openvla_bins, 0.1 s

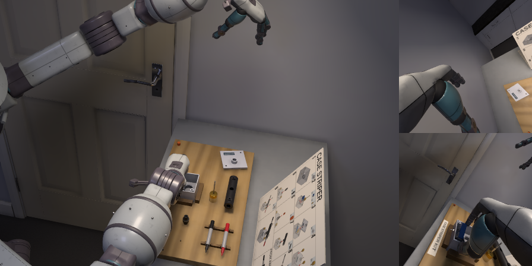R -70 155 1511, 4 51 86, 27 -83 49, 32, tips 21 23 153, 21 95 154, 9 56 78. L 123 -301 1469, -27 52 81, -95 -4 -30, 119, tips 21 14 152, 30 -130 154, 6 -130 154. Base. Camera 1157, 6 -78 -63

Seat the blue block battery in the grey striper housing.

128 128 128 128 128 128 37 128 128 128 128 128 128 128 128 128 128 128 128 128 128 128 255 128 128 128 128 128 128 128 128 128 128 128 128
